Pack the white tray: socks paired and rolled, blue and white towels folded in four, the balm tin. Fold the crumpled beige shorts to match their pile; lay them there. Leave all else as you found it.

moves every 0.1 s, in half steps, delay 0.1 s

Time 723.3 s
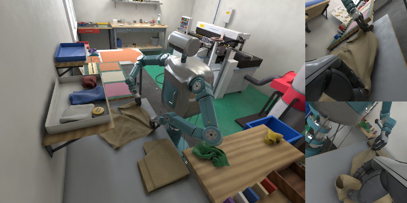C537 R478708519506599491553489416020t516535624i521580625m504560625e484637603 L516706442491599505584510446000t516468623i521458623m505458623e589647375

R499490503t500503500i500495500m500495500
R499492503t500503500i500495500m500495500
Ri500495500m500495500
Rt499503500i500495500m500495500
Rt499503500i500495500m500495500
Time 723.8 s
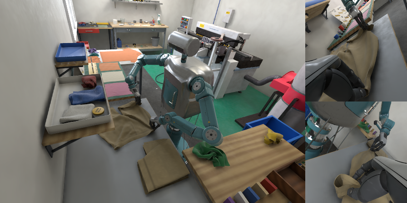C537 R478706519506599491553489416010t516538624i521572625m504553626e485636604 L516706442491599505584510446000t516468623i521458623m505458623e589647375

Rt499504500i500495500m500494499
Rt500505500i500495500m500495499
Rt500507499i500495500
Rt500507499i500495500m500497499
Rt500502499i500495500
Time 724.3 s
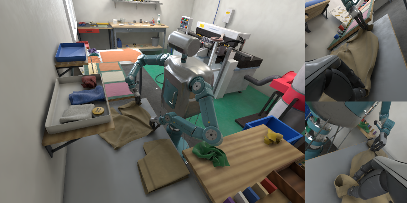C537 R478706519506599491553489416002t515540625i521564625m504551627e485636604 L516706442491599505584510446000t516468623i521458623m505458623e589647375

Ri500495500
Ri500495500
Ri500495500
Ri500495500
Ri500494499
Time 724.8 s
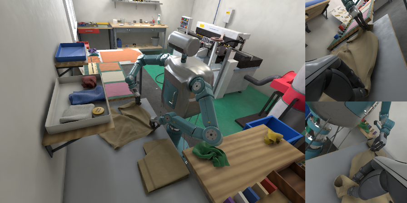C537 R478706519506599491553489416000t516539625i521557626m504550627e485636604 L516706442491599505584510446000t516468623i521458623m505458623e589647375

Ri500494499
Ri500494500
hold
Ri500493499
Rt500511497m500495498
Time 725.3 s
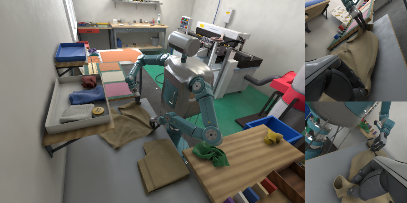C537 R478706519506599491553489416000t515538625i521553626m504550627e485636604 L516706442491599505584510446000t516468623i521458623m505458623e589647375

Rt502523491i498486494m501491495
Rt504535484i497480490m501487493
Rt504537482i497478489m502487493
hold
hold
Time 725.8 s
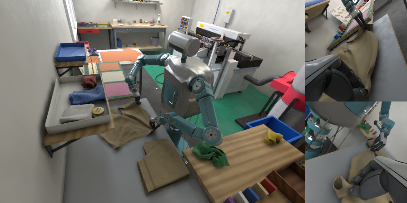C537 R478706519506599491553489416000t515539625i522552626m504548626e485636604 L516706442491599505584510446000t516468623i521458623m505458623e589647375

hold
Rm503489493
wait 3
R498492501
R498482504
R497472507
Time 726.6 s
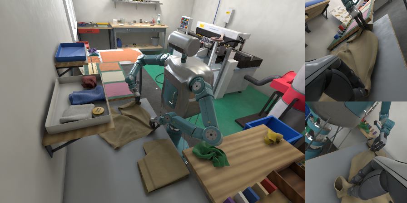C537 R478705520506599491553489416000t515539625i522552626m503547626e485635604 L516706442491599505584510446000t516468623i521458623m505458623e589647375

R497468507
R497468507
R497468507
R497472507
R499478506
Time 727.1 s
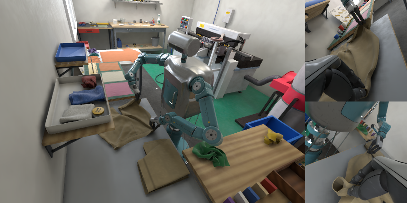C537 R477697521506599491553489416000t515539625i522552626m503547626e486632607 L516706442491599505584510446000t516468623i521458623m505458623e589647375

R498488504
hold
hold
hold
R500498500495500496500 L503498493501502502500
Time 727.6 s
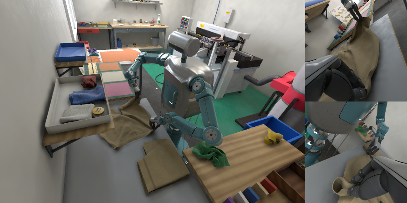C537 R477695522506599491553489416000t515539625i522552626m503547626e486631607 L516706442491599505584510446000t516468623i521458623m505458623e589647375

R498494501488502493500 L504498488502504503500
R499492503483504492500 L503498483503506505500
R499494503481504489500 L504496481505506504500
R498494504478502485500 L505496478505506504500
R498492504477502487500 L505496478504506507500
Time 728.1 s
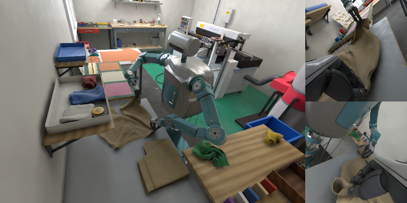C537 R477693522513597478549474417000t515539625i522552626m503547626e488631609 L516705439488599509581515443000t516468623i521458623m505458623e592642373

R498492504475504488500 L506496477504508507500
R498492504475504488500 L505496475504506507500
R498492504477504487500 L503496476503506505500
R498494504480504487500e504504502 L503496479503506505500
R499496503482504491500 L505496482503506505500
